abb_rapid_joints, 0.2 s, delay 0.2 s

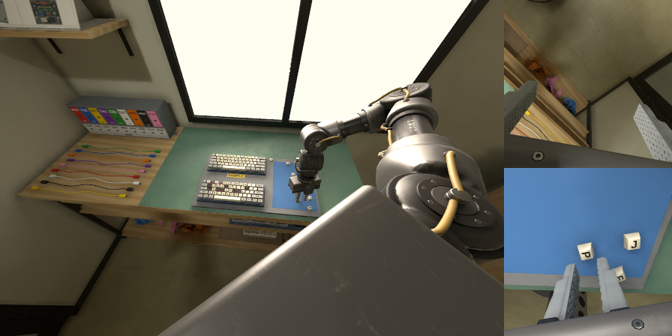R joints 84 67 -118 124 -65 -12 -16, 305 -408 829, -14 5 -99, -35 -94 0, 22. L joints -19 136 23 110 -69 39 134, 430 449 1196, 0 0 -100, 0 100 0, 110. Torso joints 767. Head -33 50. Camera 113 -43 1458, 54 -35 -77, -54 -84 0
T_ROB_R: MoveAbsJ [84.0,67.3,-118.0,123.9,-65.2,-11.6,-16.4], vmax, fine, tool0;
T_ROB_R: g_MoveTo 22.0;
T_ROB_L: MoveAbsJ [-19.1,136.3,22.6,109.7,-69.0,38.8,134.5], vmax, fine, tool0;
T_ROB_L: g_MoveTo 110.0;
Set_torso [767.0];
Set_head [-32.6,50.1];

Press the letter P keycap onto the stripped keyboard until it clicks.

T_ROB_R: MoveAbsJ [83.2,67.2,-118.1,123.3,-64.5,-12.1,-17.0], vmax, fine, tool0;
